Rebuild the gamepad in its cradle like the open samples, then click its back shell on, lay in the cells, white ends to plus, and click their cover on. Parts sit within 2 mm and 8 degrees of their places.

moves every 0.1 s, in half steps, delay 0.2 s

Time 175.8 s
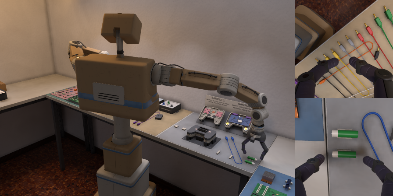C521 R639694539500600500422500563068t500457646i500542647e592594532 L421667691500600500472500596018t500518646i500483646e372576687

R496508498t500505500i500495500
Rt500505500i500495500
Rt500505500i500495500
Rt500506500i500495500
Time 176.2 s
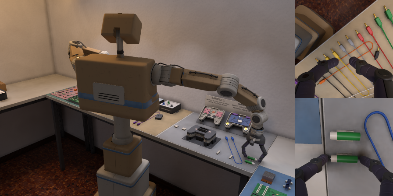C521 R639698539500600500422500563056t500463647i500536647e593595534 L421667691500600500472500596018t500518646i500483646e372576687

Rt500506500i500495500
Rt500506500i500494500
Rt500503499i500496499
Rt500505498i500492498
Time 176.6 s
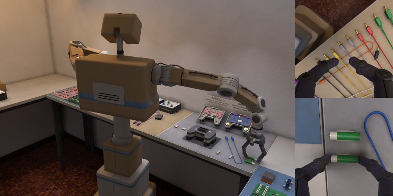C521 R639698539500600500422500563047t500469647i500533647e593595534 L421667691500600500472500596018t500518646i500483646e372576687

R497494499
R497482499t500506499i500491498
R499466498
R499458498
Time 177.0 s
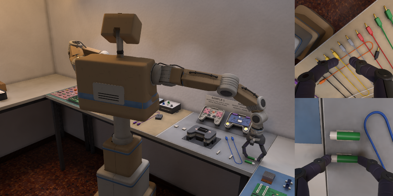C521 R639698539500600500422500563045t500469646i500531647e593595534 L421667691500600500472500596018t500518646i500483646e372576687

R494456502
R481448515
R465440534
R445446557
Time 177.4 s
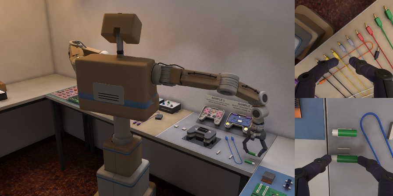C521 R638690539501600500422500563045t500469646i500531647e591593530 L421667691500600500472500596018t500518646i500483646e372576687

R429460577e486496476
R418478590e493504490
R417490591e502508503
R415496589
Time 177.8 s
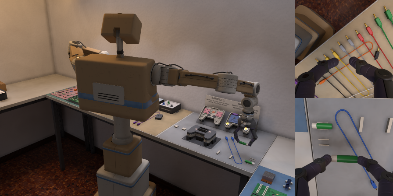C521 R627680552501600500422501563045t500470646i500531647e587589523 L421667691500600500472500596018t500518646i500483646e372576687

R415498592
R413498593
R415498592
R415496592
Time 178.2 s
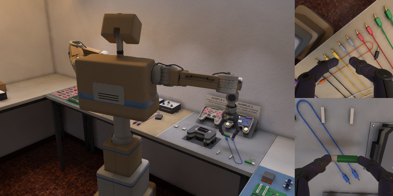C521 R611680571501600500422501563045t500470646i500531647e589590525 L421667691500600500472500596018t500518646i500483646e372576687

R419496587
R425498578
R435498568
R450496551
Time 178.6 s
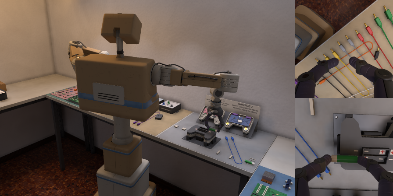C521 R594680589501600500422501563045t500470646i500531647e594593538 L421667691500600500472500596018t500518646i500483646e372576687

R464496536
R479496519
R492498506
hold
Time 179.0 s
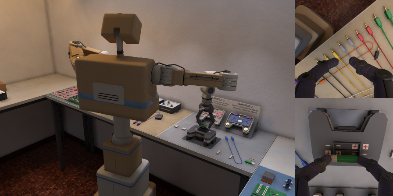C521 R585680599501600500422500563045t500470646i500531647e597595550 L421667691500600500472500596018t500518646i500483646e372576687

hold
hold
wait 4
R498502497500502500500
R497508495
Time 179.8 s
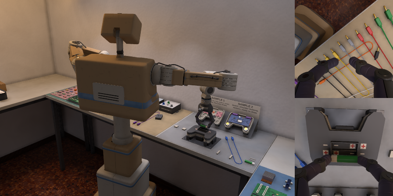C521 R585680600500600500422500563045t500470646i500531647e597595551 L421667691500600500472500596018t500518646i500483646e372576687

R498510497
R497508499
R497504499
R498504497
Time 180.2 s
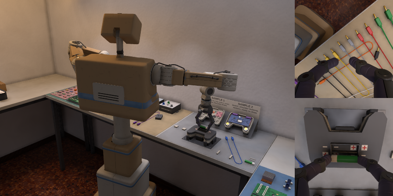C521 R585682599500600500423500563045t500470646i500531647e597596551 L421667691500600500472500596018t500518646i500483646e372576687

hold
hold
hold
Rt500504499i500494499
Rt500501500i500498500
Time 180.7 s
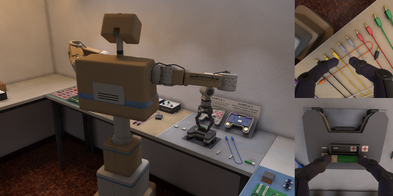C521 R585683599500600500423500563046t500469646i500532647e597596551 L421667691500600500472500596018t500518646i500483646e372576687

Rt500499500i500501500
Rt500497500i500503500
Rt500496500i500504500
hold
Rt500497500i500501500
Rt500499500
R497494499
R497482499
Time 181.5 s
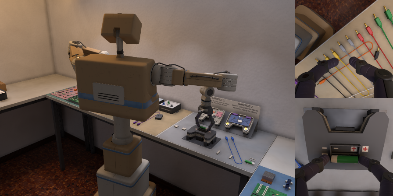C521 R585683599500600500423500563054t500465646i500535647e597596551 L421667691500600500472500596018t500518646i500483646e372576687

R496472501
R485478510e504486517
R473490521e505486540
R466496528e505490550
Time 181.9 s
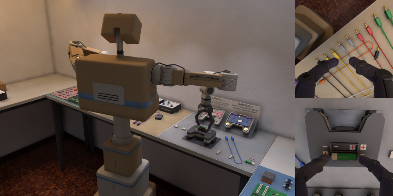C521 R585680599500600500423500563054t500464646i500535647e597596551 L421667691500600500472500596018t500518646i500483646e372576687

R466498525e503494544
R479500515e501494530
R491506504e501496519
R497508499e500498507
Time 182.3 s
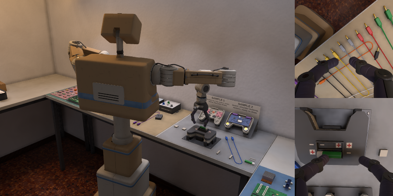C521 R579679605500600500423500563054t500464646i500535647e598593559 L421667691500600500472500596018t500518646i500483646e372576687

R499510498e500500507
R499512498
R499512498
R499512498
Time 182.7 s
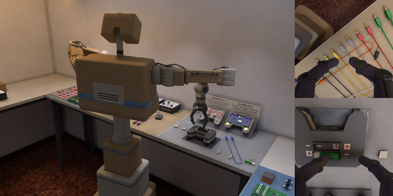C521 R578681605501600500423500563054t500465646i500535647e598593561 L421667691500600500472500596018t500518646i500483646e372576687

Rt500499500
hold
R501508497
Rt500499501
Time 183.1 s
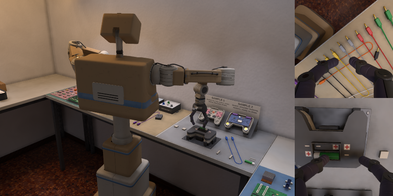C521 R578682605502600499423502563054t500465645i500535647e598593562 L421667691500600500472500596018t500518646i500483646e372576687

hold
R501504497t500498502
R501492497t500497502
R503480493
R519472470e498484458 Le500500500
R537474444t500501499e494486424
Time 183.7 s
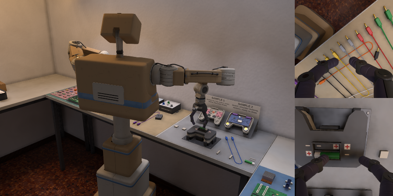C521 R578681605501600500423501563055t500463647i500535647e598593562 L421667691500600500472500596018t500518646i500483646e372576687

R553482418
R565490403
R573494397
R573498397
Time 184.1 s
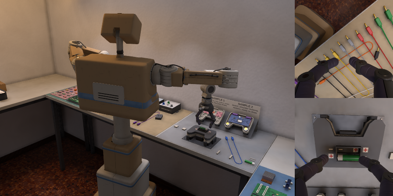C521 R587677593500600501423500563055t500464646i500535647e597591547 L421667691500600500472500596018t500518646i500483646e372576687

R569498399e462498422 Le503498501
R569498399e465480434
R572496396e469464451 Le503496501
R573498397499498498500e475456466
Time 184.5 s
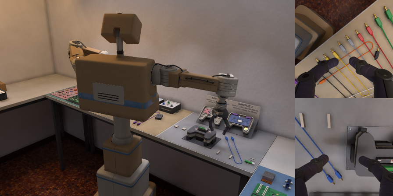C521 R602677572499600501423499563055t500464646i500535647e589593525 L421667691500600500472500596018t500518646i500483646e372576687

R571498398e484454484
R572498400e489472488
R571508401e499490498 Le501506502
R566524404
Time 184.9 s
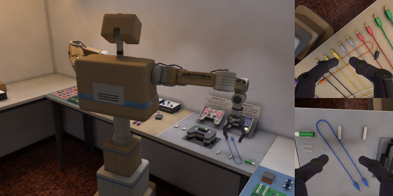C521 R617677551499600500422499563055t500464646i500535647e583585517 L421667691500600500472500596018t500518646i500483646e373576687

R552544421
R540554441
R524558467
R509552484
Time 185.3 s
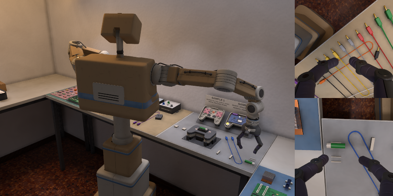C521 R630684533499600501422499563055t500464646i500535647e584585519 L421667691500600500472500596018t500518646i500483646e372576687

R499530496
R497510499
hold
hold
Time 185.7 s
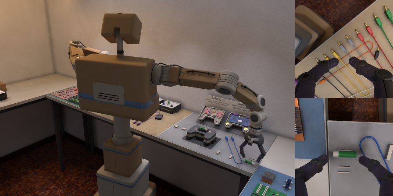C521 R632693530500600500422500563055t500464646i500535647e588589524 L421667691500600500472500596018t500518646i500483646e372576687

hold
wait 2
R496496501
hold
hold
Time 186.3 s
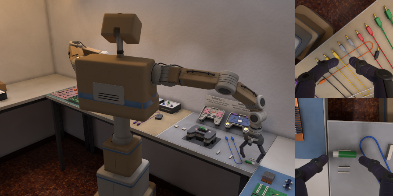C521 R632693530500600500422500563055t500464646i500535647e588589524 L421667691500600500472500596018t500518646i500483646e372576687

hold
R497510499
R497522499
R499524498
R499518498
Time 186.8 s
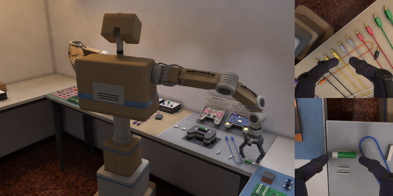C521 R632694530500600500422500563055t500464646i500535647e588589524 L421667691500600500472500596018t500518646i500483646e372576687

hold
hold
hold
Rt500505500i500495500
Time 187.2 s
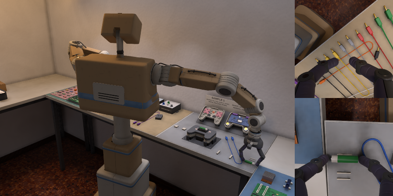C521 R632698530500600500422500563055t500464646i500535647e589591526 L421667691500600500472500596018t500518646i500483646e372576687

hold
Rt500505500i500495500
Rt500505500i500495500
Rt500502499i500496499
Rt500504499i500493498
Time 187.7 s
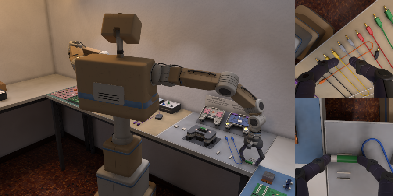C521 R632698530500600500422500563047t500468646i500532647e589591526 L421667691500600500472500596018t500518646i500483646e372576687

hold
Rt500505499i500493499
hold
R497498499
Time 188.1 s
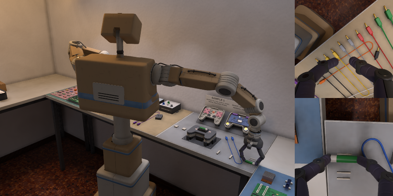C521 R632698530500600500422500563045t500468646i500530646e589591526 L421667691500600500472500596018t500518646i500483646e372576687

hold
R497488499
R497474499
R497462499
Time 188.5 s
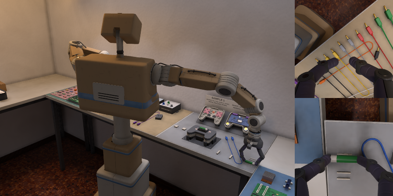C521 R632698530500600500422500563045t500469646i500531646e589591526 L421667691500600500472500596018t500518646i500483646e372576687

R496458498
R488450508500486500500
R478436525500460500500
R463436545500436500500e479474473
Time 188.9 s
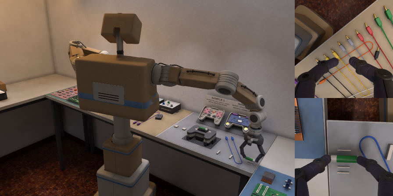C521 R632692530500600500422500563045t500469646i500531646e587588523 L421667691500600500472500596018t500518646i500483646e372576687

R451450560500420500500
R447468568500412500500
R449484564500412500500
R451492563501410502500
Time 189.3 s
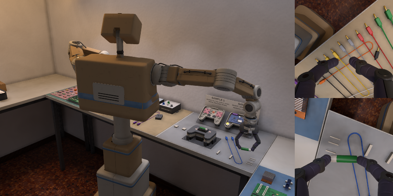C521 R626681538501600500404501528045t500469646i500530646e583583518 L421667691500600500472500596018t500518646i500483646e372576687

R451496560501410502500
R453498556501412502500e508508509
R453498556500412500500
R457496554500414500500
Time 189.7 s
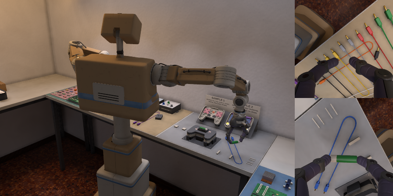C521 R616679551500600500406500466045t500469646i500530646e583581518 L421667691500600500472500596018t500518646i500483646e372576687

R457496554500412500500
R457498554500412500500
R455498555500412500500
R455498558501410502500
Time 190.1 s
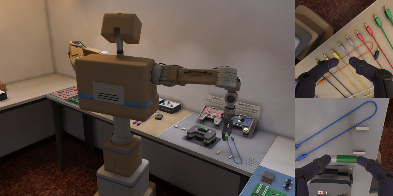C521 R608679563500600500444500417045t500469646i500530646e586582521 L421667691500600500472500596018t500518646i500483646e372576687

R453496556501412502500
R451496560500414500500
R447498565500412500500
R447498568500416500500
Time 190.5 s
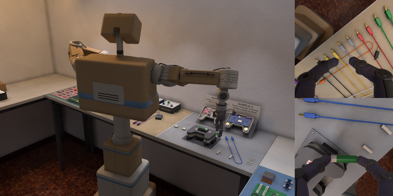C521 R599679574500600500504500400045t500469646i500530646e590586527 L421667691500600500472500596018t500518646i500483646e372576687

R445498569500420500500
R449498564500434500500
R457500551500452500500e516524566
R472500534500472500500e510506544
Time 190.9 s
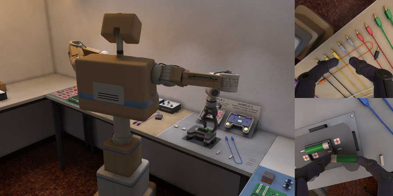C521 R588679588500600500560500420045t500469646i500530646e595594539 L421667691500600500472500596018t500518646i500483646e372576687

R487498513e505496525
R494498502500498500500e501502509
Re501500502
R498498497
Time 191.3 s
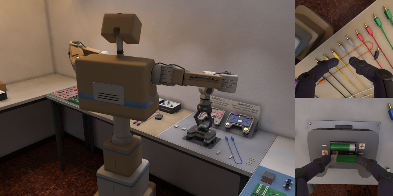C521 R583680596500600500577500437045t500469646i500530646e597596549 L421667691500600500472500596018t500518646i500483646e372576687

hold
hold
hold
hold
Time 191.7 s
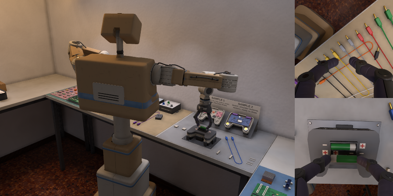C521 R582680596500600500577500437045t500469646i500530646e597596549 L421667691500600500472500596018t500518646i500483646e372576687

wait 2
R500502500
R502508499
R500510500
R500508500
R497506499
R499504498
